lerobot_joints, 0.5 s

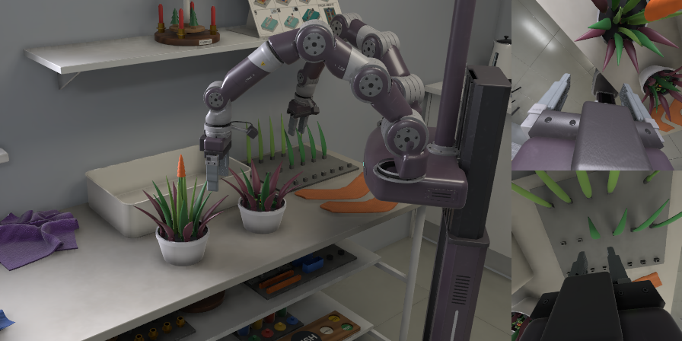R joints 44 42 22 81 2 22 -6, 421 -528 171, 16 -13 -98, -64 -77 0, 39. L joints 6 38 7 85 0 50 -6, 523 237 284, 0 0 -100, 0 -100 0, 94. Torso joints 797. Base. Camera 143 1649 922, 18 -90 -39, -98 -20 2
{"right_j1.pos": 43.7, "right_j2.pos": 42.5, "right_j3.pos": 21.9, "right_j4.pos": 81.2, "right_j5.pos": 2.2, "right_j6.pos": 22.3, "right_j7.pos": -5.8, "right_grip.pos": 42, "left_j1.pos": 6.0, "left_j2.pos": 37.5, "left_j3.pos": 7.3, "left_j4.pos": 84.8, "left_j5.pos": 0.0, "left_j6.pos": 50.3, "left_j7.pos": -6.0, "left_grip.pos": 100, "t1.pos": 796.9, "forward.pos": 0.0, "left.pos": 0.0, "turn_left.pos": 0.0}

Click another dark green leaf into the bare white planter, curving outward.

{"right_j1.pos": 43.5, "right_j2.pos": 55.9, "right_j3.pos": 21.0, "right_j4.pos": 70.4, "right_j5.pos": 2.3, "right_j6.pos": 20.6, "right_j7.pos": -5.6, "right_grip.pos": 42, "left_j1.pos": 6.0, "left_j2.pos": 37.5, "left_j3.pos": 7.3, "left_j4.pos": 84.9, "left_j5.pos": 0.0, "left_j6.pos": 50.3, "left_j7.pos": -6.0, "left_grip.pos": 100, "t1.pos": 796.9, "forward.pos": 0.1, "left.pos": 0.0, "turn_left.pos": 0.0}
